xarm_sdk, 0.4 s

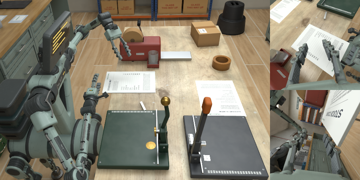R 261 169 21, 4 100 5, 3 5 -100, 56. L 418 236 153, 46 -54 -70, -73 -68 4, 50. Camera 581 -1051 903, -7 79 -61, 100 5 -4
right.set_servo_cartesian([260.8, 168.9, 21.4, -87.2, -1.8, -2.3])
right.set_gripper_position(412)
left.set_servo_cartesian([418.3, 236.4, 152.8, 176.5, -45.4, -44.5])
left.set_gripper_position(369)

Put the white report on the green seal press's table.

right.set_servo_cartesian([260.5, 171.3, 9.5, -89.8, -0.3, -2.2])
left.set_servo_cartesian([415.5, 262.0, 196.2, 178.7, -57.8, -55.5])
left.set_gripper_position(511)
